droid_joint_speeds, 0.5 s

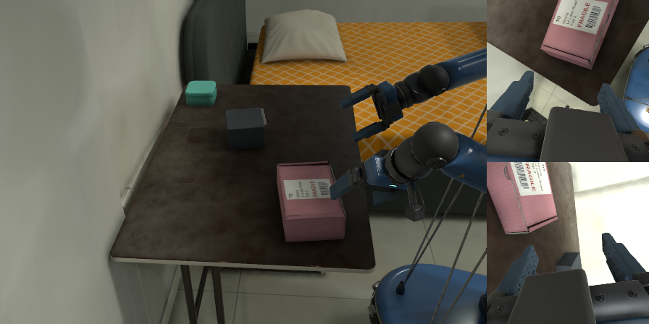R joints -18 -47 135 -35 -24 -49, 362 -178 180, 93 6 -36, 36 -4 93, 94. L joints 1 -7 129 30 -97 -80, 444 110 180, 36 -49 -79, -93 -10 -36, 94. Torso joints 668. Camera 763 884 828, -10 -82 -57, -99 15 -4

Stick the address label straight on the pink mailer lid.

done
